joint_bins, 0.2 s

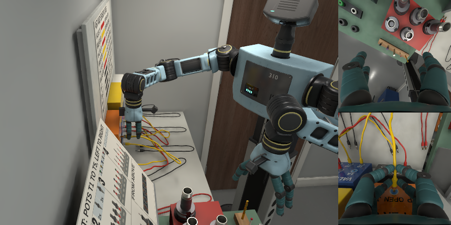R joints 67 40 -60 83 69 -101 -28, 548 -243 1068, 2 -1 -100, 45 89 0, 1, tips 19 -7 130, 19 10 130, -19 12 130, -19 -12 130. L joints 80 56 -63 102 -91 109 -46, 471 270 1175, 0 0 -100, 0 -100 0, 112, tips 19 66 131, 19 -66 131, -19 -66 131, -19 66 131. Torso joints 824. Base. Camera 952 484 1646, -54 -68 -49, -80 60 5

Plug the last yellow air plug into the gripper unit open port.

128 127 128 125 128 128 126 0 128 128 128 128 128 128 128 128 128 128 128 128 128 127 128 127 128 128 128 255 128 128 128 128 128 128 128 128 128 128 128 128 128 128 128 128
